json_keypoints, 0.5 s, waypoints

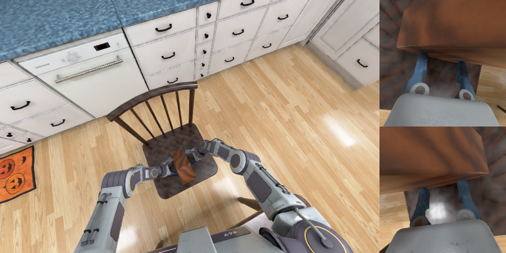R 353 -43 534, -13 60 -79, 98 22 0, 55. L 328 66 534, 14 -60 -79, -98 -22 0, 55. Base. Head -12 68. Camera 216 -12 1418, 37 -8 -93, -21 -98 0
{"right": {"points": [368.7, -114.2, 628.8, 316.0, -50.9, 533.8, 389.4, -34.5, 533.8]}, "left": {"points": [311.2, 137.8, 628.2, 291.1, 57.5, 533.5, 364.4, 74.1, 533.7]}, "base": [0.0, 0.0, 0.000], "head": [-0.216, 1.185]}

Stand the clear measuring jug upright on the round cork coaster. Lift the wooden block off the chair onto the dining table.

{"right": {"points": [366.8, -104.0, 630.8, 314.1, -40.6, 535.7, 387.5, -24.2, 535.7]}, "left": {"points": [314.7, 124.9, 629.0, 294.5, 44.4, 534.5, 367.8, 60.9, 534.7]}, "base": [0.0, -0.1, 0.000], "head": [-0.213, 1.186]}
